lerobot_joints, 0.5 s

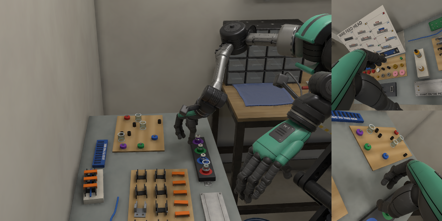R joints 84 65 -98 114 -131 101 -48, 441 -350 93, 2 -1 -100, 18 -98 2, 29, tips 15 25 125, 23 69 125, 6 69 125, -10 40 65, -22 40 58. L joints 66 34 -32 101 42 -103 34, 564 191 321, 0 0 -100, -100 0 0, 96, tips 15 12 123, 21 -106 124, 4 -106 125, -13 -107 122, -28 -104 102. Torso joints 283. Base. Camera 1029 693 827, -39 -79 -47, -90 44 0
{"right_j1.pos": 83.9, "right_j2.pos": 65.1, "right_j3.pos": -97.6, "right_j4.pos": 114.1, "right_j5.pos": -130.8, "right_j6.pos": 100.7, "right_j7.pos": -48.3, "right_grip.pos": 30, "right_thumb_x.pos": 14.9, "right_thumb_y.pos": 24.9, "right_thumb_z.pos": 124.7, "right_index_x.pos": 23.5, "right_index_y.pos": 68.7, "right_index_z.pos": 125.4, "right_middle_x.pos": 6.4, "right_middle_y.pos": 69.0, "right_middle_z.pos": 125.2, "right_ring_x.pos": -10.2, "right_ring_y.pos": 40.5, "right_ring_z.pos": 65.0, "right_little_x.pos": -22.0, "right_little_y.pos": 39.6, "right_little_z.pos": 58.2, "left_j1.pos": 66.3, "left_j2.pos": 33.9, "left_j3.pos": -32.1, "left_j4.pos": 101.1, "left_j5.pos": 42.0, "left_j6.pos": -103.0, "left_j7.pos": 33.8, "left_grip.pos": 100, "left_thumb_x.pos": 15.1, "left_thumb_y.pos": 12.0, "left_thumb_z.pos": 123.1, "left_index_x.pos": 21.1, "left_index_y.pos": -105.7, "left_index_z.pos": 124.2, "left_middle_x.pos": 4.0, "left_middle_y.pos": -106.2, "left_middle_z.pos": 125.3, "left_ring_x.pos": -12.5, "left_ring_y.pos": -106.9, "left_ring_z.pos": 121.5, "left_little_x.pos": -28.1, "left_little_y.pos": -104.4, "left_little_z.pos": 102.2, "t1.pos": 283.2, "forward.pos": 0.0, "left.pos": 0.0, "turn_left.pos": 0.0}

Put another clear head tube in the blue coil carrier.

{"right_j1.pos": 86.3, "right_j2.pos": 73.6, "right_j3.pos": -99.2, "right_j4.pos": 101.3, "right_j5.pos": -131.0, "right_j6.pos": 88.9, "right_j7.pos": -62.4, "right_grip.pos": 30, "right_thumb_x.pos": 15.0, "right_thumb_y.pos": 24.3, "right_thumb_z.pos": 124.7, "right_index_x.pos": 23.5, "right_index_y.pos": 68.4, "right_index_z.pos": 125.4, "right_middle_x.pos": 6.3, "right_middle_y.pos": 69.0, "right_middle_z.pos": 125.1, "right_ring_x.pos": -10.2, "right_ring_y.pos": 40.5, "right_ring_z.pos": 66.5, "right_little_x.pos": -21.4, "right_little_y.pos": 38.6, "right_little_z.pos": 59.8, "left_j1.pos": 66.4, "left_j2.pos": 33.9, "left_j3.pos": -32.1, "left_j4.pos": 101.1, "left_j5.pos": 42.0, "left_j6.pos": -103.0, "left_j7.pos": 33.8, "left_grip.pos": 100, "left_thumb_x.pos": 15.1, "left_thumb_y.pos": 12.0, "left_thumb_z.pos": 123.1, "left_index_x.pos": 21.1, "left_index_y.pos": -105.7, "left_index_z.pos": 124.2, "left_middle_x.pos": 4.0, "left_middle_y.pos": -106.2, "left_middle_z.pos": 125.3, "left_ring_x.pos": -12.5, "left_ring_y.pos": -106.9, "left_ring_z.pos": 121.5, "left_little_x.pos": -28.1, "left_little_y.pos": -104.4, "left_little_z.pos": 102.2, "t1.pos": 283.2, "forward.pos": 0.1, "left.pos": 0.0, "turn_left.pos": 0.0}
